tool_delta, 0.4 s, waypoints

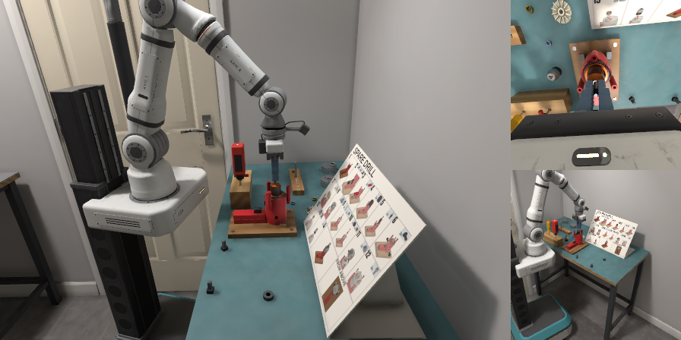R 39 389 854, 0 100 0, -3 0 -100, 8. Camera 564, -2 39 92, 100 5 0

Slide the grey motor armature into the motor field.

R499501510500500500492
